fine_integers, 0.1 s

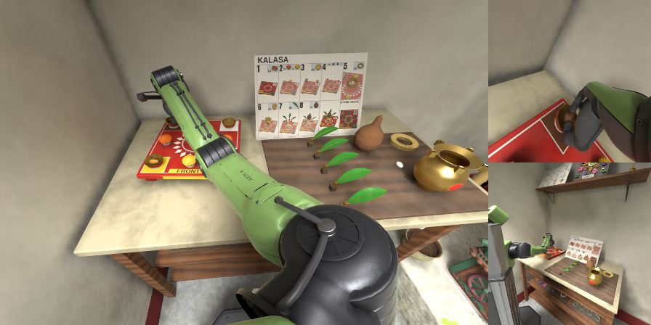R 727 -379 817, 0 0 -100, 88 -47 0, 7, tips 18 31 106, 19 62 107, 7 45 64, -10 42 57. Base. Head -50 45. Camera 102 -63 1231, 46 -54 -71, -77 -64 0
72699,-37939,81715,26881,16191,-17,743,1794,3093,10627,1851,6196,10735,679,4475,6434,-984,4191,5748,0,0,0,-8720,7837

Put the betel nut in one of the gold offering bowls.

72702,-37953,81426,26884,16214,-8,0,1759,3269,10482,1928,5709,10488,680,4483,6436,-979,4113,5804,0,0,-4,-8717,7837
